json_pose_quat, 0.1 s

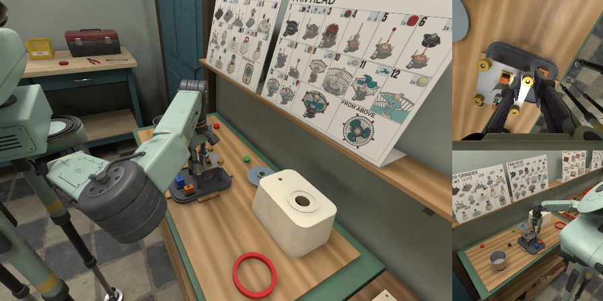R 573 -37 138, 0 0 -100, -93 -36 0, 25. Base. Camera 365 -591 615, 40 71 -58, 88 -47 3
{"arm": {"position": [0.573, -0.037, 0.138], "rotation": [0.002, -0.825, 0.565, -0.001], "gripper": 0.025}, "base": [0.000, 0.000, 0.000]}

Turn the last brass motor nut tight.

{"arm": {"rotation": [0.002, -0.945, 0.328, 0.000]}}
